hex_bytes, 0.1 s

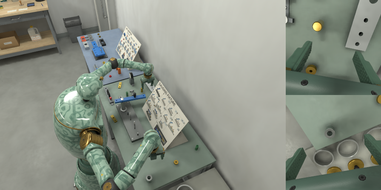R 33 1041 513, 0 100 -1, 98 0 20, 110. L 20 1166 1255, -3 100 6, 92 0 39, 78. Base. Camera 1252, -1 71 70, 100 2 0

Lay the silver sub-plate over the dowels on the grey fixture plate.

8008008008008008000008FB88880D8008008004AD800800800
